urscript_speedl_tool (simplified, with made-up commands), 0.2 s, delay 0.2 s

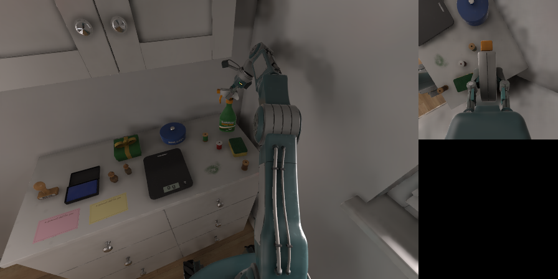R 84 405 694, -54 84 5, 9 1 100, 24. Base. Head -12 44. Camera 1486, 0 70 71, 100 0 0

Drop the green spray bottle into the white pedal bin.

speedl(in_tool([-0.081, -0.180, -0.064, -0.02, -0.02, 0.02]), a=5)
rq_move(255)
set_base([0.000, 0.000, 0.00])
set_head([0.00, 0.00])
